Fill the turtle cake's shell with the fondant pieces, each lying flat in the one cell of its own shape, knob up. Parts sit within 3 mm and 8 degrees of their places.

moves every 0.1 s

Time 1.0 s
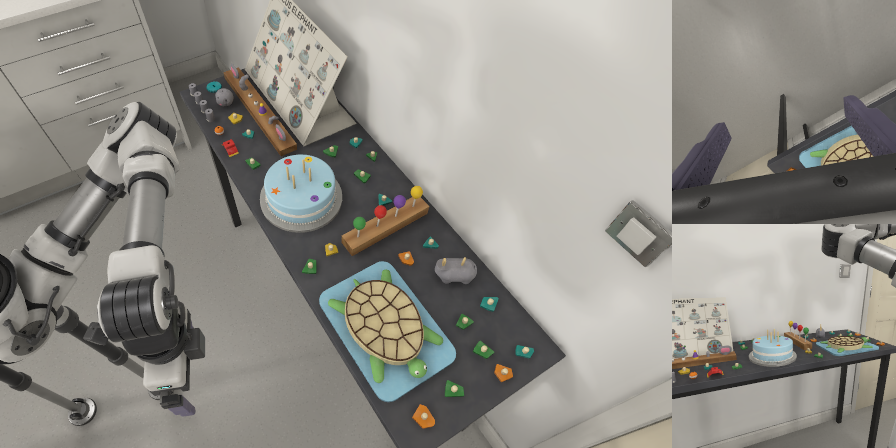C555 R440681309500600501484499599110e415641394

hold
B501502500
B504506500
B508513500
B513520500
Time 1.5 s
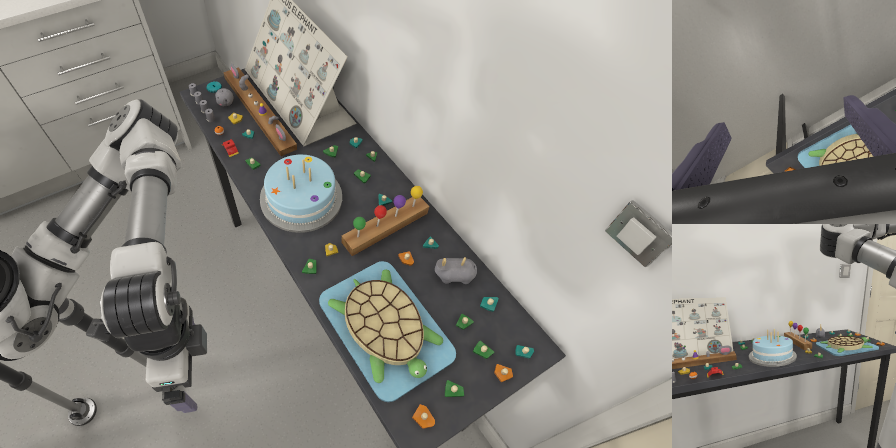C555 R441681311500600501484499599110e416641396

B517527500
B520532500
B523536500
B525539500
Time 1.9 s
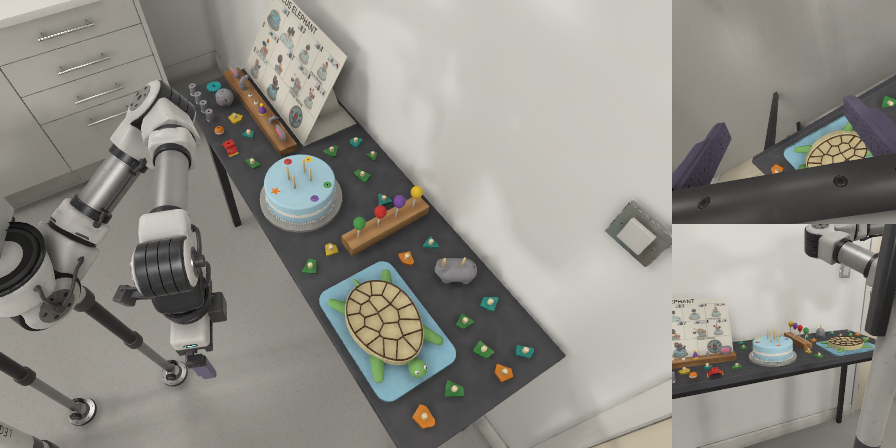C555 R447681325500600501484499599110e422641409

B527542500
B527544500
B528545500
B527544500
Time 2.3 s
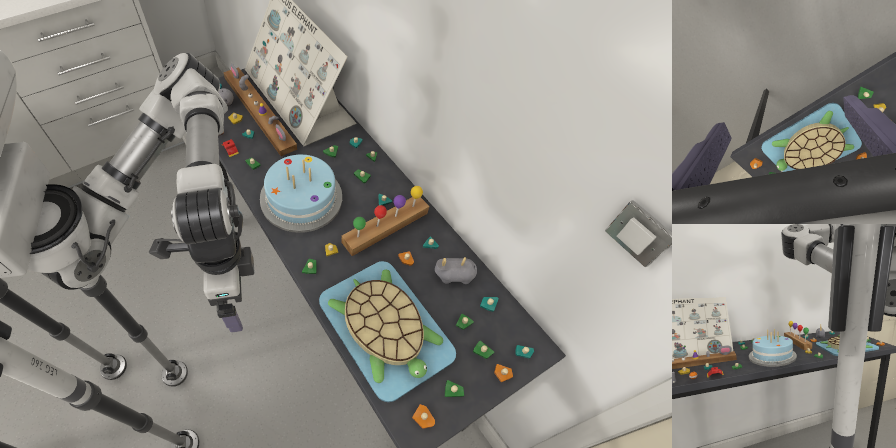C555 R455681344500600501484499599110e430641428

B526542500
B524539500
B522535500
B519530500
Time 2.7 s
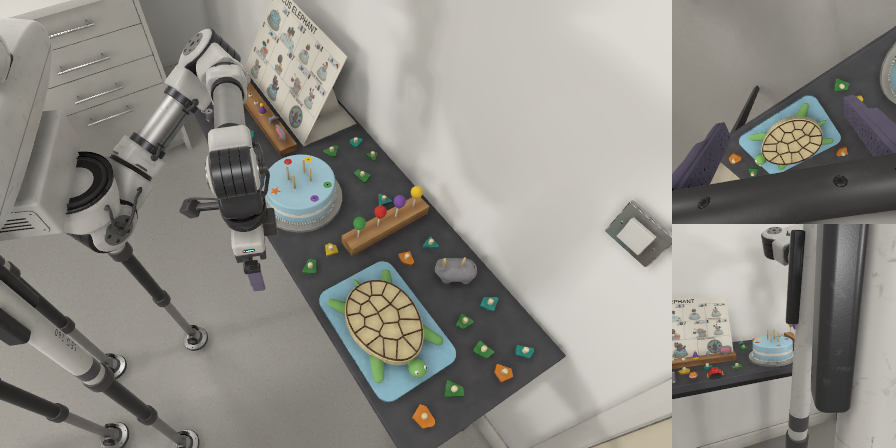C555 R462681361500600501484500599110e437641446

B516524500
B512518500
B508512500
hold
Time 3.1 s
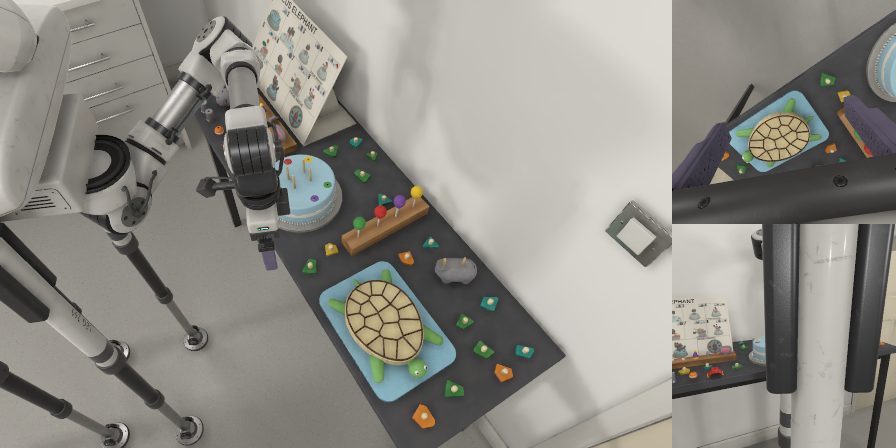C555 R466682370500600500484500599110e441641455

hold
hold
hold
hold
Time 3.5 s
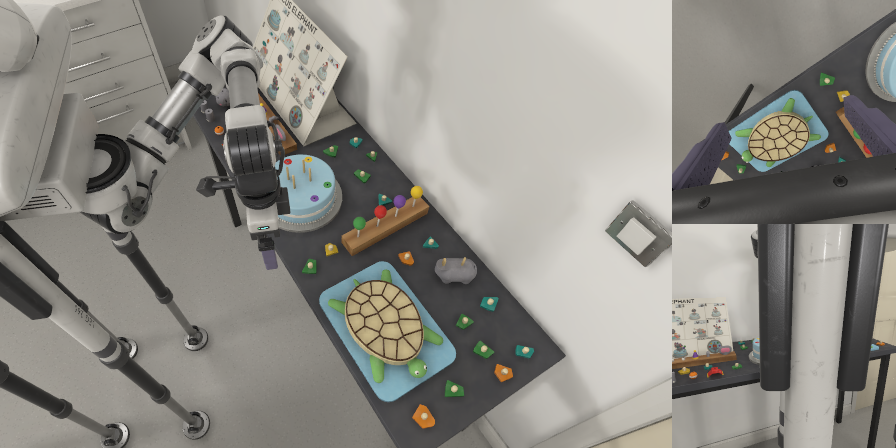C555 R466681370500600501484499599110e441641455

R501505502500499500460
R502512504499498500460
R505524509499496500460
R507534513500494500500
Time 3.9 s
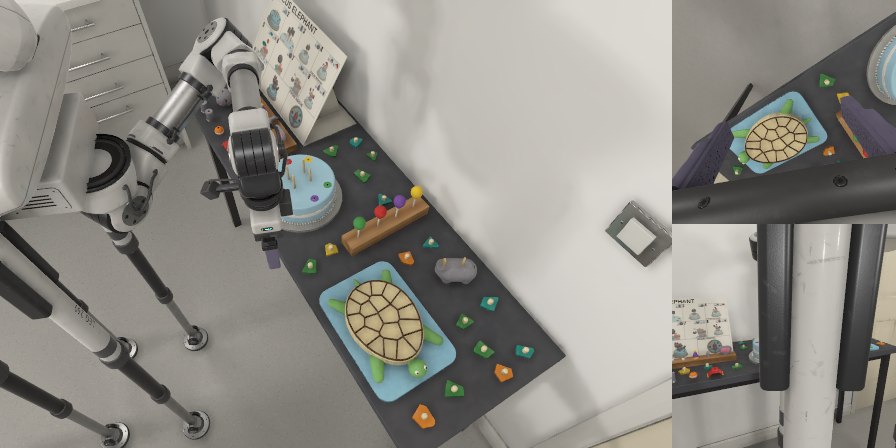C555 R467686372500600500481500598097e440643457

R509544517500492500460
R510551519500492500460
R512556522500491500461
R512560524500490500500
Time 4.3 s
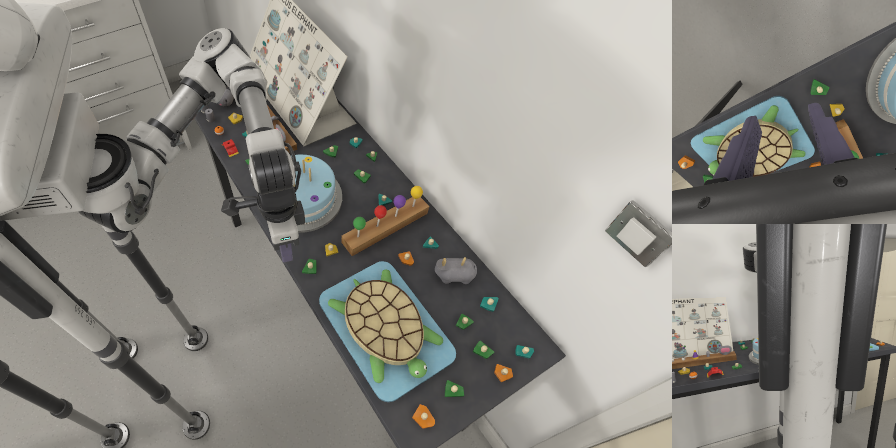C555 R471706380500600500470500595040e437653463

R512561524500489500500
R512561523500489499500
R512558522500490499500
R511554521500491500500
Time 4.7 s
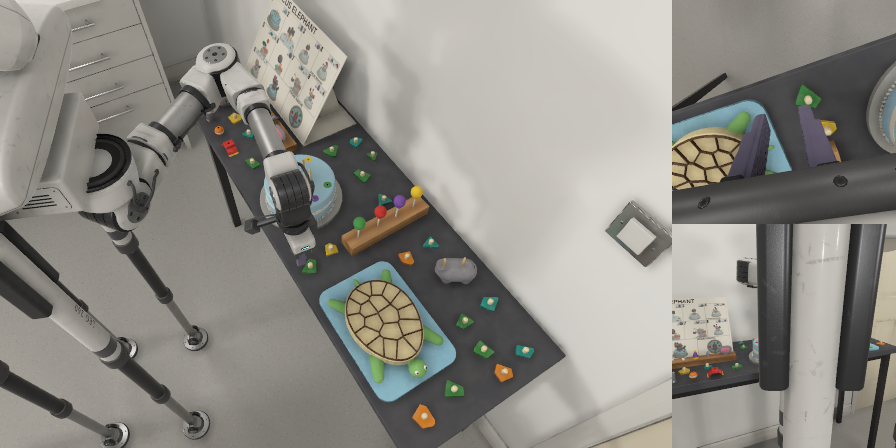C555 R476731389500600500456500590029e433666468

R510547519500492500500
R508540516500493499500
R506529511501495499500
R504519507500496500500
